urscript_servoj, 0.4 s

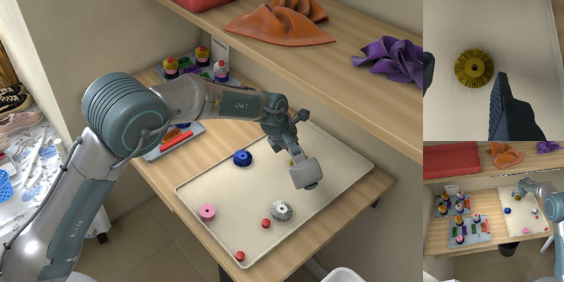R joints -2 37 86 -21 31 -142, 763 -21 69, 47 -17 -87, -35 -94 -1, 63. Torso joints 25. Base. Camera 155 -412 816, 43 57 -70, 79 -61 -1
servoj([-0.0353, 0.6405, 1.4934, -0.3720, 0.5413, -2.4749])
rq_move(78)
set_torso([0.025])
set_base([0.000, 0.000, 0.0000])

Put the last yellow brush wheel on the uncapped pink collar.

servoj([-0.0305, 0.6504, 1.4950, -0.4008, 0.5199, -2.4547])
